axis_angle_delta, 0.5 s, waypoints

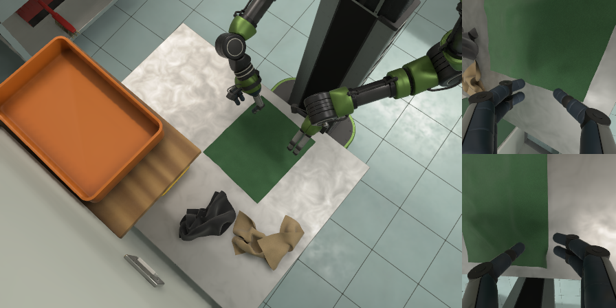R 292 -109 900, 15 14 -98, 1 -99 -14, 44, tips 0 -31 145, 12 30 146, -12 30 146. L 287 105 897, 44 0 -90, -90 0 -44, 44, tips 0 31 145, 12 -30 146, -12 -30 147. Base. Camera 729 210 2141, -21 -19 -96, -66 75 0

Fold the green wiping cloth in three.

right position: 5.5 0.3 0.2; rotation: -0.29 -0.18 0.94 35.5; gripper: 4.4; thumb: 0.0 0.0 0.0; index: 0.0 0.0 0.0; middle: 0.0 0.0 0.0
left position: 5.6 0.0 0.0; rotation: 0.15 0.98 -0.14 5.0; gripper: 4.4; thumb: 0.0 0.0 0.0; index: 0.0 0.0 0.0; middle: 0.0 0.0 0.0
base: 0.0 0.0 0.0
